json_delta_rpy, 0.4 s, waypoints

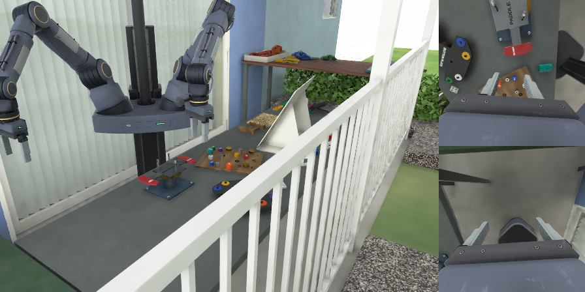R 480 -421 131, 0 0 -100, -69 -73 0, 103. L 484 189 152, 1 0 -100, -88 -47 0, 54. Base. Camera 1619 35 597, -90 18 -39, 20 98 0

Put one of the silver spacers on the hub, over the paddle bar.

{"right": {"position": {"x": -0.1, "y": 0.0, "z": 0.1}}, "left": {"position": {"x": -86.1, "y": 118.0, "z": -37.1}, "rotation": {"roll": -0.2, "pitch": 0.1, "yaw": -15.9}, "grip": 0.21}, "base": {"forward": -0.1, "left": 0.0, "turn_left": 0.0}}
